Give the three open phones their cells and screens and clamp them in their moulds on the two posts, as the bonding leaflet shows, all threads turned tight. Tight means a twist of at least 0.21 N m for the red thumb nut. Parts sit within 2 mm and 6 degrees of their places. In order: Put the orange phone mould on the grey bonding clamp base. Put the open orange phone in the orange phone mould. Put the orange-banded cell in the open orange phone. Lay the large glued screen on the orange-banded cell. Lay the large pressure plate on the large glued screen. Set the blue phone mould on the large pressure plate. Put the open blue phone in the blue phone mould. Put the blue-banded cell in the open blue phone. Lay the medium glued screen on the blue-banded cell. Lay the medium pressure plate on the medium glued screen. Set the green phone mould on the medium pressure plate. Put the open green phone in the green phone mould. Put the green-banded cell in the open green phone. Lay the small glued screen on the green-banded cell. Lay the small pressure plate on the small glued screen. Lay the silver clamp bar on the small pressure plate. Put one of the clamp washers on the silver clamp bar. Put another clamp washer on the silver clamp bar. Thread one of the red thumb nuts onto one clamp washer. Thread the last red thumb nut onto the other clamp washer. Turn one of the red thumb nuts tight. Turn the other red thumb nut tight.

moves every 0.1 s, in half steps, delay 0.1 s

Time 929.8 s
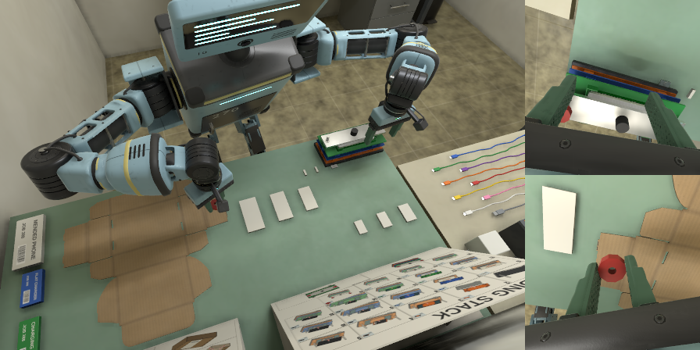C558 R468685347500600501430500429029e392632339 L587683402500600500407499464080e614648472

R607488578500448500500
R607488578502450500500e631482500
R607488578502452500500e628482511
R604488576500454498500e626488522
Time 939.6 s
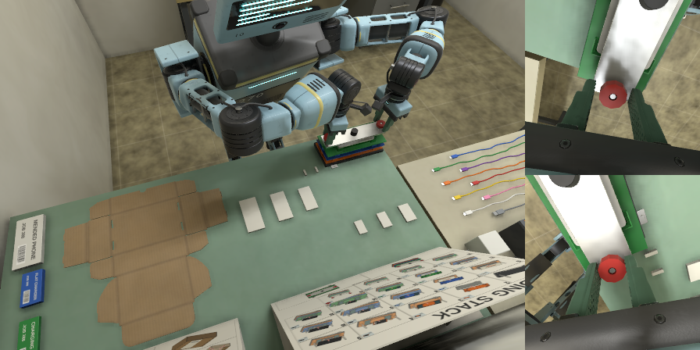C558 R550693409499600501512501401029e486632367 L596693424499600500459500591033e634645490

hold
R500504500500526500500
R500504498500570500500 L500500500500500500492
R500504498500600500500e499480506
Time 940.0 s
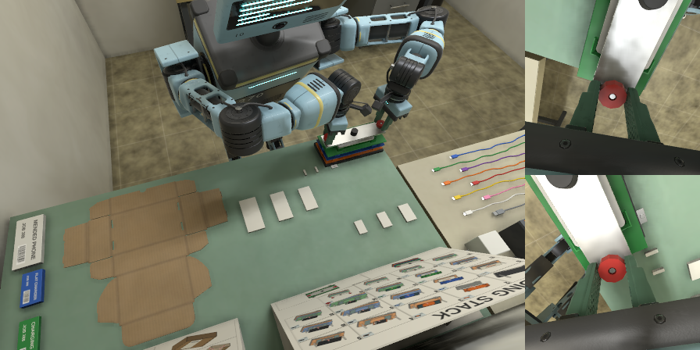C558 R550693409499600501505501400029e486632367 L596693424499600500459499591029e634645490

R500504498500610500500
R500504498498614500500e498474509 L500500500500524500500
R499504496498612500500 L500500500500570500500
R499504496498612500500e499470513 L500500500500600500500
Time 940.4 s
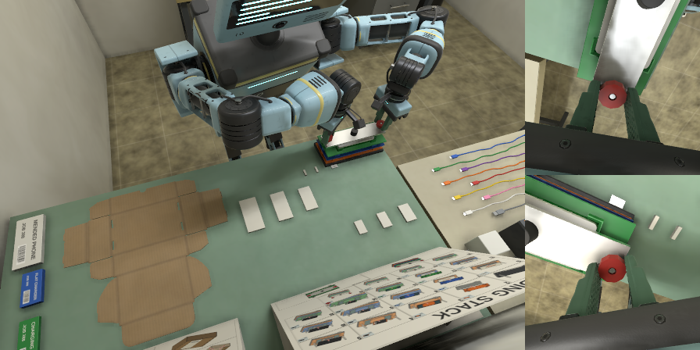C558 R550693409499600501433500426029e486627369 L596693424500600500466500594029e634645490

R499504496498612500500 L500500500500608500500
R499504496498612500500 L500500500500610500500e501502504
R499504494498612500500e500468518 L500500500500610500500
R499504494498612500500 L500500500500612500500
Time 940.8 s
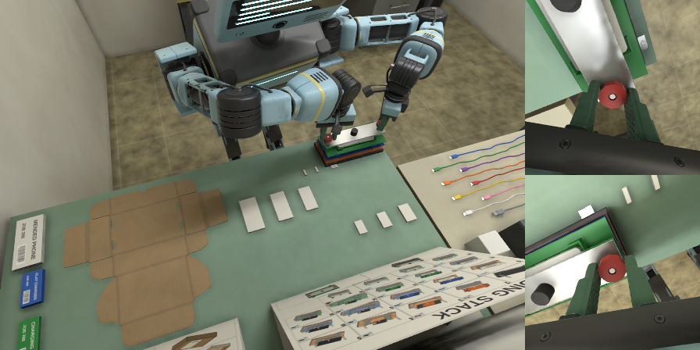C558 R550693409499600502400499500029e485621372 L596693424500600500543500590029e634646490

R497504495499612502500 L500500500500610500500e500502502
R497504495499612502500 L500500500500610500500
R497504495497612503500e502464528 L500500500502610500500
R497504495497612503500 L500500500502612500500e500500500
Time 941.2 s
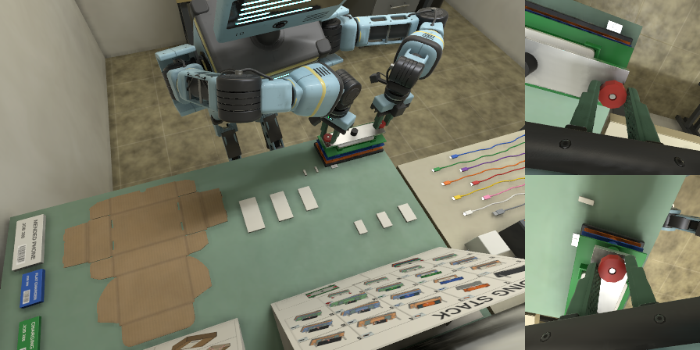C558 R550693409500600502433498575029e485614376 L596693424500600500596500528029e634647490

R495504495498612500500 L502500500500612502500
R495504495498612500500 L502500500500610500500
R495504495497612503500e506462542 L502500500500610500500
R495504495497610503500 L502500500502608500500
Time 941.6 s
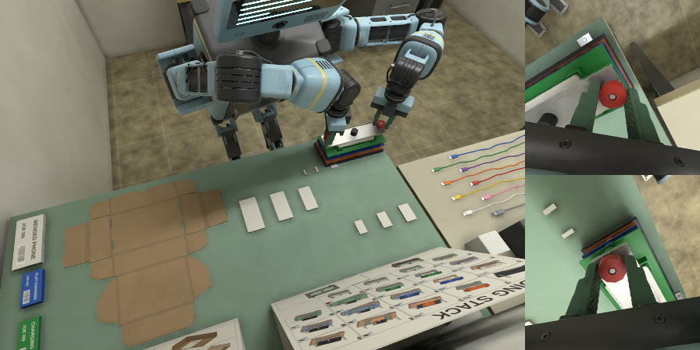C558 R550693409500600502511498599029e485607382 L595693424499600500585500448029e634647490

R495504495499606502500e503482522 L502500500500604500500e500498500
R495504495499602502500e503500503 L502500500500602500500
R495504497499604502500e501504498 L502500500500600500500
R495504497499602502500e502502501 L502500500500600500500
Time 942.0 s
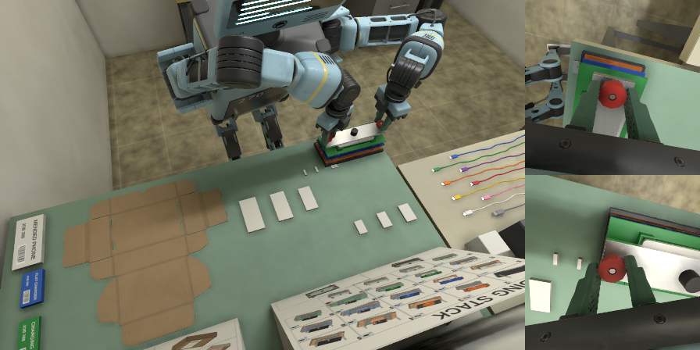C558 R550693409500600502579499562029e486602387 L595693424499600500522500402029e634648490

R497504497499602502500e503498505 L502500500500600498500
R497504497499602502500e502502500 L502500500500600498500
R497504497499600502500e499518480 L502500500500604500500
R497504497499596502500e499530467 L502500500502608500500
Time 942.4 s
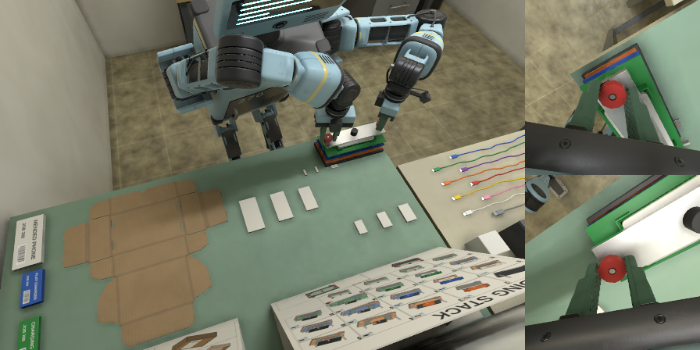C558 R550693409500600501600500490029e486602387 L595693424499600500449499414029e634648490

R497504497499564502500e501524477 L502500500500610500500
L502500500500610500500
L502500500500606500500
L502500500500598500500
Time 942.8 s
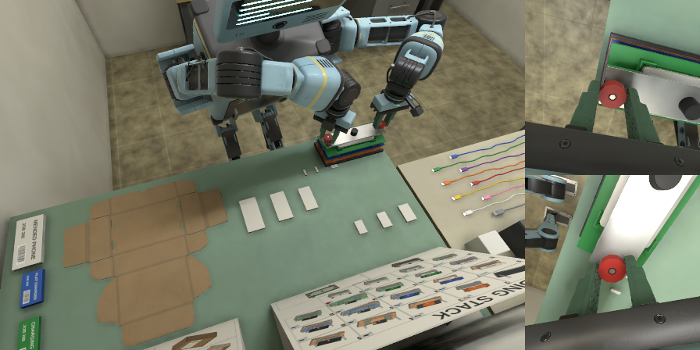C558 R550693409499600501584501446029e486607382 L596693424499600500402499480029e634649490

L502500500500562498500
L502500500500524500500
hold
hold
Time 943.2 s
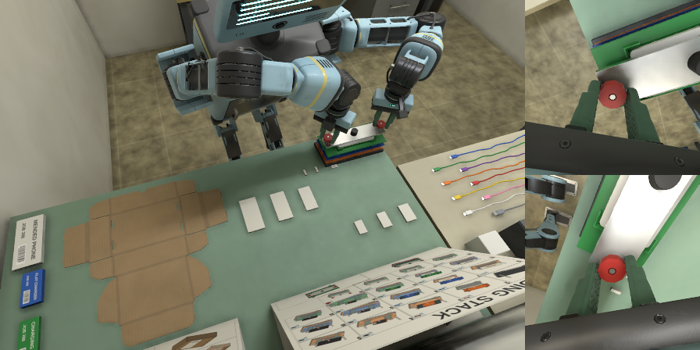C558 R550693409499600501584501446029e486607382 L596693424499600500404499528029e634650490

R499504496500502502510 L502500500500498500510
R499504496500502502508 L502500500500498498508
R500502500500500500500
hold
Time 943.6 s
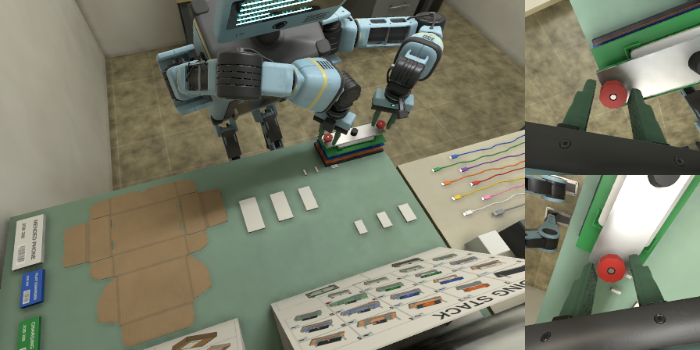C558 R550693408499600501584502446037e486607382 L596693424500600500404500527038e634650490

L498500500500494500500
L498500500500458500500e500492500
L500500498500416500500
L500500500500396500500
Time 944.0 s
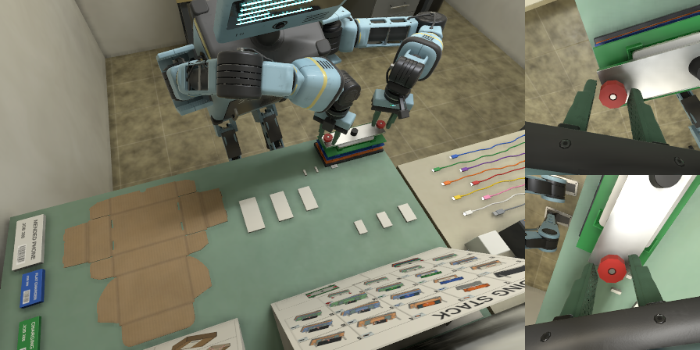C558 R550693409499600501584502446037e486607382 L596693424500600500401500514037e634649490

R500500500500496500500 L500500500500392502500
R500500500500456500500e498528476 L500500500500392500500e500494502
R500500500500412500500e498550457 L500500500500392500500
R500500500502392500500 L500500500500390500500
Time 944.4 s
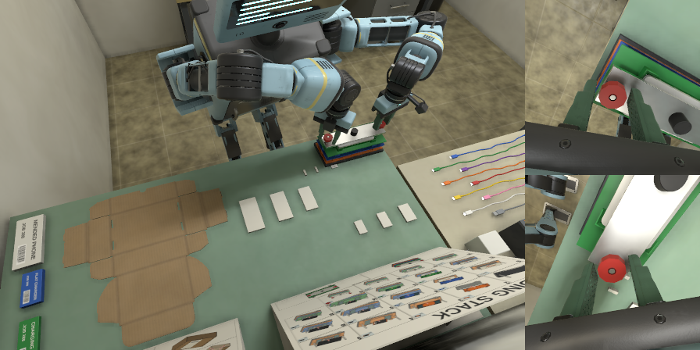C558 R550693409499600501591501458037e485609380 L596693424500600500421500439037e634649490

R500500500502388500500 L500500500500390500500
R500502502500386500500 L500502500500390500500
R500500502500386500500 L500500500500392500500e500496500
R500500500500388500500 L500500500500392500500
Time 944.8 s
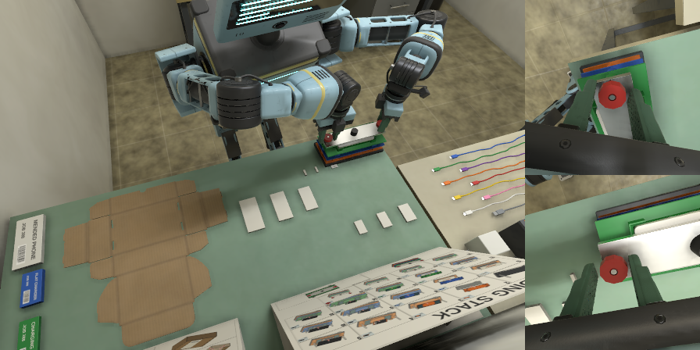C558 R550693409499600501592500540037e485619373 L596693424499600500492500400037e634648490

R500500500500388500500 L500500500500392500500
R500500500500386502500e500518492 L500500500500390500500e500494502
R500500500500386502500e502530489 L500500500500390498500
R500500502502386500500 L500500500500390498500
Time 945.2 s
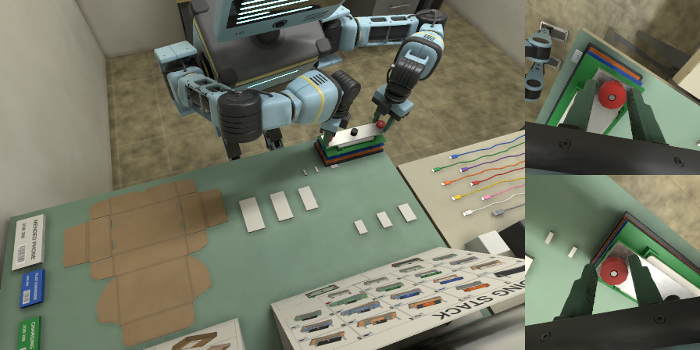C558 R550693409499600501530500595037e486624370 L596693424499600500568501426037e634647490

R500502500502386500500 L500500500500392500500e499498502
R500500500500388500500 L500498500500392500500
R500500500500388500500 L500500500500392500500
R500500500502386500500e501518496 L500500500500390500500e502494501
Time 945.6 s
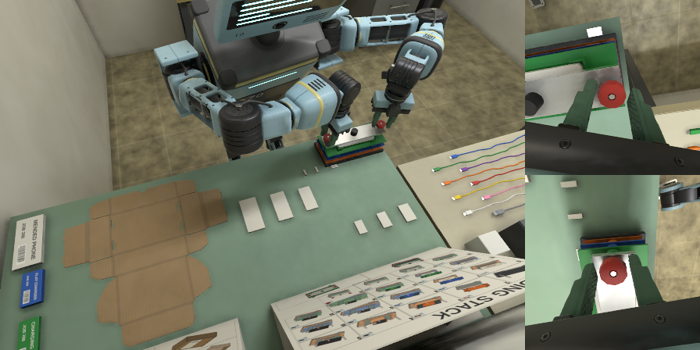C558 R550693409499600501447499585037e486631368 L596693424499600500600501500037e634647490

R500500500502386501500 L500500500500390498500
R500500500500386500500 L500500500500392498500
R500500502500386500500 L500500500500392500500
R500500500500388500500 L500500500500392500500e498492500
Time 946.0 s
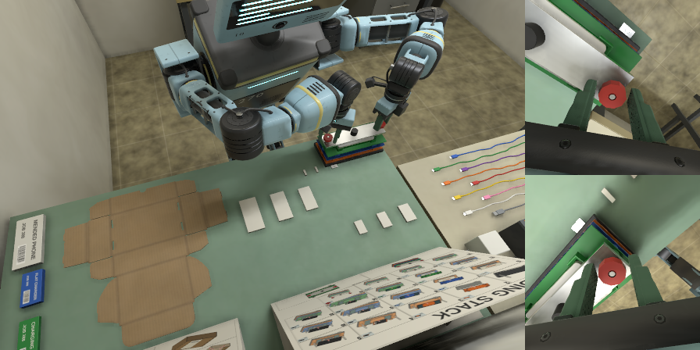C558 R550693409499600501401499515037e486636367 L596693424500600500568500573037e634646490

R500500500500392500500e502502501 L500500500500394500500
R500500500502390501500 L500500500500394500500
R500500500502388501500e504508501 L500500500500394500500
R500500500502388500500 L500500500500408500500
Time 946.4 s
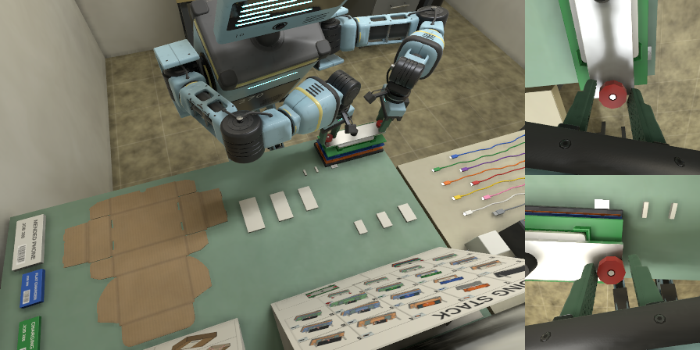C558 R550693409499600501423500436037e487638366 L596693424499600500493500600037e634646490

R500500500500388500500 L500500500500430500500
R500502500500404500500 L500500500500460500500
R500500502500426500486 L500500500500484500487
R500500500500456500500
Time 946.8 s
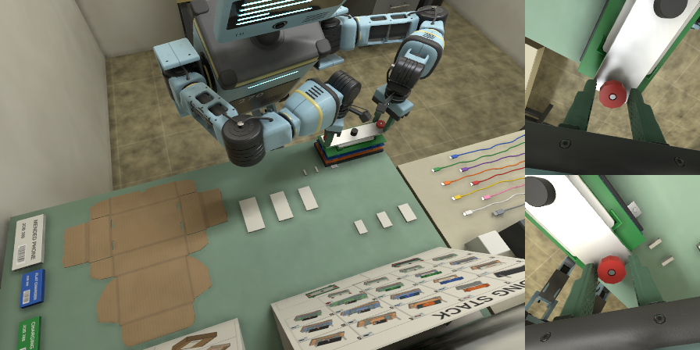C558 R550693409499600501492501400037e487641366 L596693424499600500444499583037e634645490

R500500500
R500500500500498500500
R500500500500502500493
R500500500500538500504 L500500500500500500493
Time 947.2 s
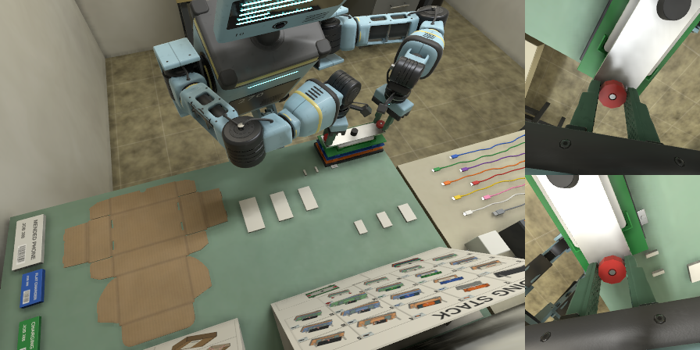C558 R550693409499600501512501401029e487642366 L596693424499600500442499582029e634645490

R500500500500586500500 L500500500500500500504
R500500500500610500500e498480500
R500500498498614500500 L500500500500504500500
R500500498498614500500 L500500500500540500500
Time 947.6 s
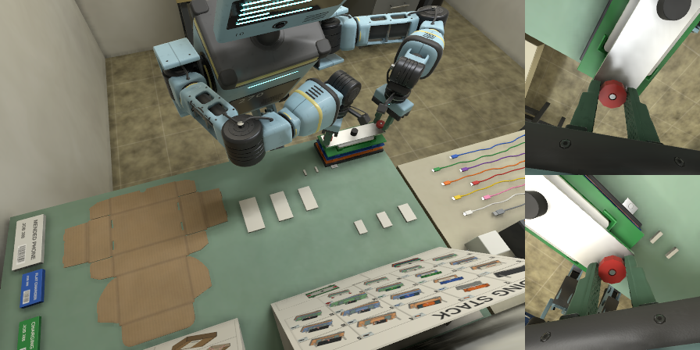C558 R550693409499600501460501408029e487640366 L596693424499600500442499582029e634645490

R500500498498614500500 L500500500500584500500
R500500498498614500500e497480503 L500500500500608500500
R500500498498614500500 L500500500500614500500e500502502
R500500498498614500500 L500500500500614500500
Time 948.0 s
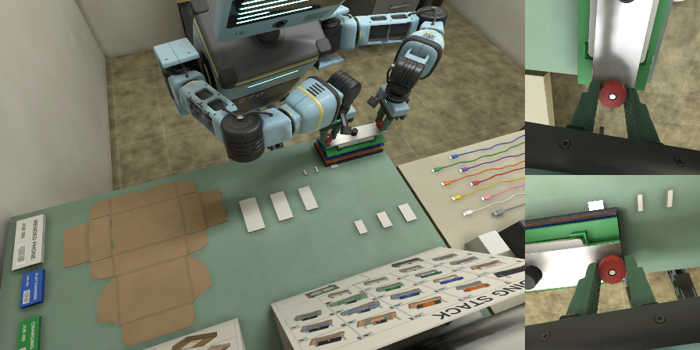C558 R550693409499600502404499471029e486636367 L596693424499600500491500600029e634646490

R499500496498616500500 L500500500500614500500
R497500497498616500500e497474507 L500500500500616500500e500500502
R497500497498616500500 L500500500500616500500
R498500499499614502500 L500500500500614500500
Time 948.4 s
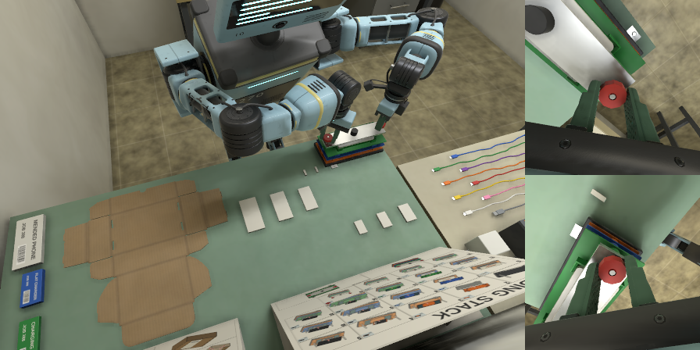C558 R550693409499600501416499554029e486631368 L596693424499600500571500571029e634646490

R500500500498614500500e498470511 L500500500500614500500
R500500500498614500504 L500500500500614500500
R500500498498614500500 L500500500500616500500e498500500
R501500498498614500500 L500500500500616500500
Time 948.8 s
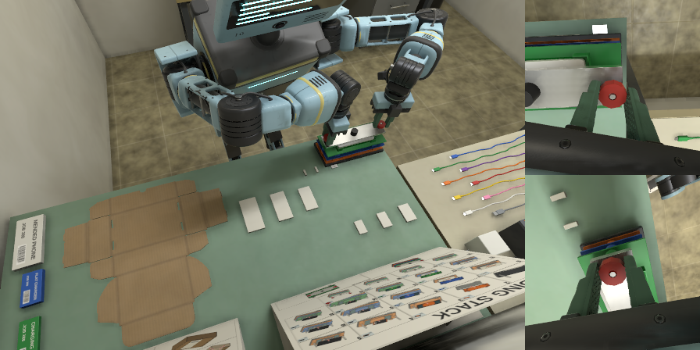C558 R550693409499600501487499599027e486626370 L596693424500600500600500492029e634647490

R501500498498614500500 L502500501500614500500
R501502496498616500500e498464519 L502500501502614500500
R501502496498616500500 L502500501502614500500e502500500
R501502494496616501500 L502500500500614500500
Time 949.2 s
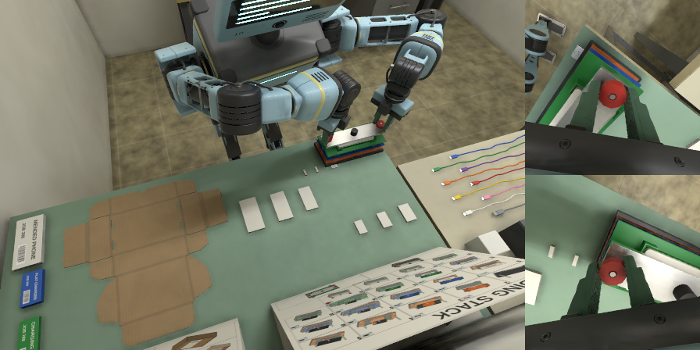C558 R550693409499600502567499574027e486619373 L595693424500600500558500419029e634648490

R499502494496614501500 L502500500502614500500
R499502494496614501500 L502500500502616500500e502500500
R498502492497614503500 L502500500500614500500
R498502492497612503500 L502500500500614500500
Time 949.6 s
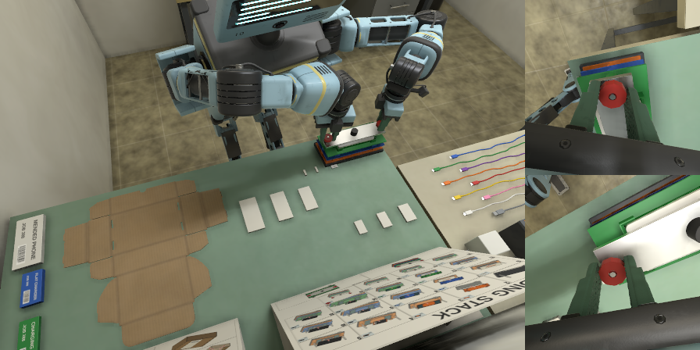C558 R550693410500600502600501497027e486612378 L595693424499600500476500403029e634648490

R496502493496604501500 L502500500502614500500e502498500
R496500493498568500500 L502500500500616500500
R496500493499526502500 L502500500500614500500
L502500500500610500500
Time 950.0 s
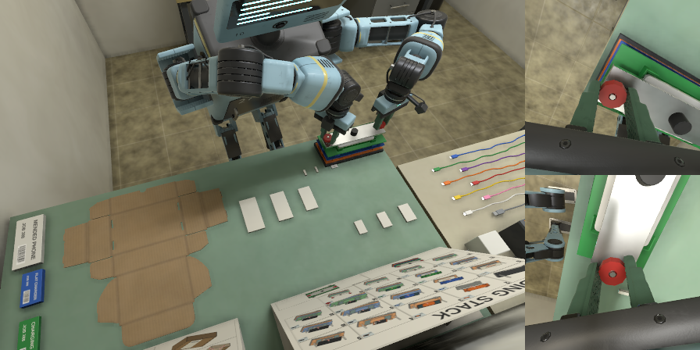C558 R550693410500600502574501432027e486606383 L595693424499600500410499456029e634649490

L502500500500604500500
L502500500500568498500e500496500
Re499494506 L502500500500526498500
hold
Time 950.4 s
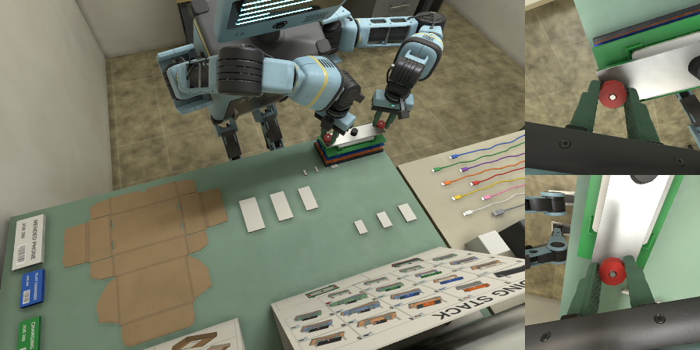C558 R550694410500600502572502431027e486606384 L596693424499600500403499525029e634649490

L502500500502500500500
hold
R496500493499500502510 L502500500500500498510
L502500500500500498508
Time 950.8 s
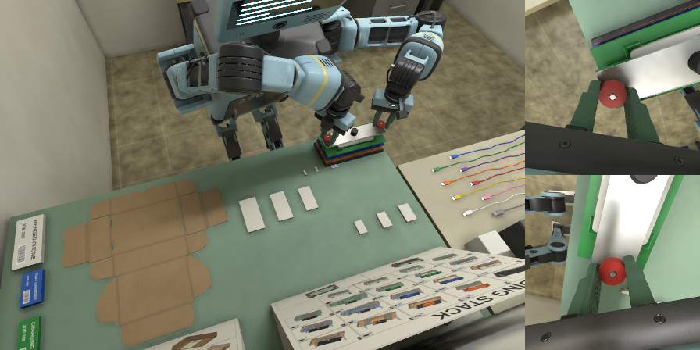C558 R550694410500600502572502430027e486605384 L596693424499600500404499528029e634649490

R498500499 L500500498500498500500
L500500500
L500500500500496500500
L500500500500462500500
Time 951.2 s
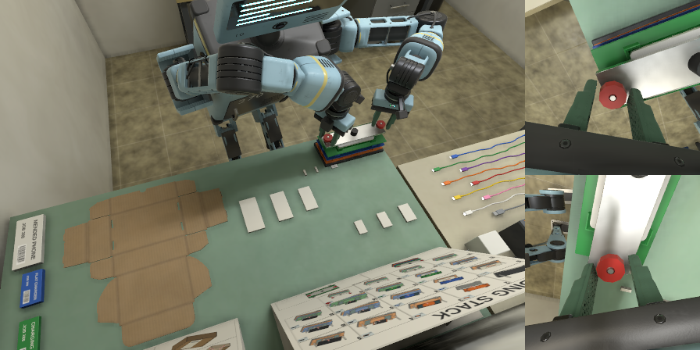C558 R550694409499600501572502430037e486605384 L596693424499600500404499527037e634649490

L500500500500420500500
L500500500500398500500
R500500500500496500500 L500500500500392500500e500494500
R500500500500460500500 L500500500500390500500
